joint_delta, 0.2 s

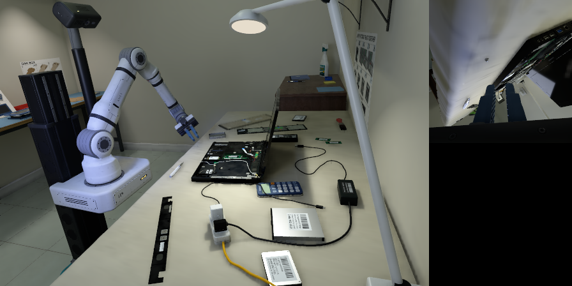R joints -78 36 112 -55 80 5, 321 362 51, 71 -55 -44, 70 51 50, 14. Torso joints 325. Base. Camera 962 -798 505, -39 85 -35, 92 39 -9

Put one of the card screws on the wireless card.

R472516546401513445500 B500500500
